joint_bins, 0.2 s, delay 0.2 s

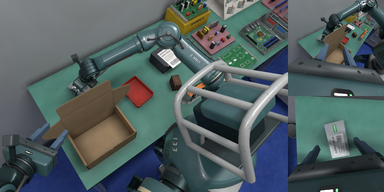R joints 108 6 -119 73 -83 62 66, 589 -13 103, 35 -2 -94, -1 -100 2, 110. L joints 56 50 -2 106 -67 98 -21, 418 236 361, 23 -84 -49, -96 -27 0, 46. Torso joints 376. Base. Camera 145 281 970, 20 -42 -89, -82 -57 9

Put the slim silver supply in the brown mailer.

126 128 127 127 127 126 129 255 128 128 128 128 128 128 128 108 128 128 128 128
